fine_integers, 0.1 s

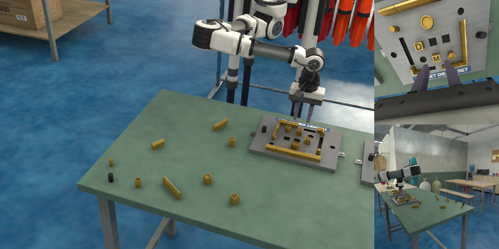R 540 225 93, 0 0 -100, 1 -100 0, 34. Base. Camera 1845 324 927, -76 -31 -57, -39 92 1
53969,22493,9338,31378,201,16,3422,0,0,0

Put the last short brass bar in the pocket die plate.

53967,22483,9300,31371,201,12,3422,554,-753,1
